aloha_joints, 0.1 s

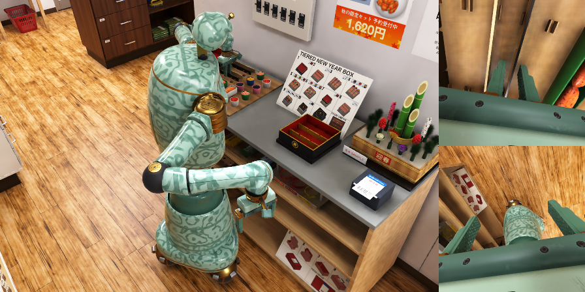R joints 105 134 -93 128 -130 114 -154, 165 -548 159, 1 0 -100, -94 -34 -1, 110. L joints 106 102 -121 86 112 -78 -49, 287 647 27, 0 -1 -100, -83 -56 0, 21. Torso joints 293. Base. Camera -39 -1273 1112, 10 76 -65, 99 -16 -4
[1.858, 1.777, -2.112, 1.509, 1.961, -1.364, -0.852, 0.19, 1.839, 2.347, -1.624, 2.227, -2.270, 1.990, -2.691, 1.00, 0.293, 0.000, 0.000, 0.000]

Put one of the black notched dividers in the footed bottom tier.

[1.857, 1.781, -2.109, 1.512, 1.961, -1.368, -0.852, 0.00, 1.839, 2.347, -1.624, 2.227, -2.270, 1.990, -2.691, 1.00, 0.293, 0.000, 0.000, 0.000]
